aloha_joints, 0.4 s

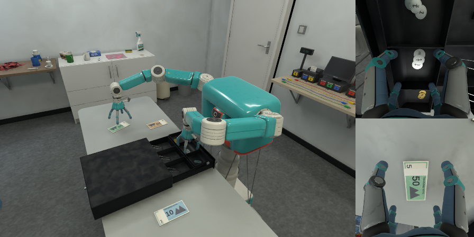R joints 93 57 -113 44 125 -73 -68, 600 -479 71, 1 1 -100, 40 91 1, 126, tips 0 -73 123, 73 0 123, 0 73 123, -73 0 123. L joints 103 25 -88 112 -85 72 154, 318 -9 71, -1 -2 -100, 67 75 -2, 97, tips 0 56 124, 53 0 125, 0 -54 125, -55 0 125. Torso joints 330. Base. Camera 780 798 824, -37 -77 -52, -90 43 2
[1.801, 0.442, -1.541, 1.955, -1.489, 1.254, 2.691, 0.77, 0.000, 0.056, 0.124, 0.053, 0.000, 0.125, 0.000, -0.054, 0.125, -0.055, 0.000, 0.125, 1.631, 1.000, -1.967, 0.771, 2.185, -1.272, -1.193, 1.00, 0.000, -0.073, 0.123, 0.073, 0.000, 0.123, 0.000, 0.073, 0.123, -0.073, 0.000, 0.123, 0.330, 0.000, 0.000, 0.000]

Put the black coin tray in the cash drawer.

[1.788, 0.430, -1.556, 1.951, -1.509, 1.245, 2.693, 1.00, 0.000, 0.084, 0.115, 0.074, 0.000, 0.120, 0.000, -0.074, 0.120, -0.074, 0.000, 0.120, 1.631, 1.001, -1.968, 0.773, 2.185, -1.272, -1.192, 1.00, 0.000, -0.073, 0.123, 0.073, 0.000, 0.123, 0.000, 0.073, 0.123, -0.073, 0.000, 0.123, 0.330, 0.000, 0.000, 0.000]
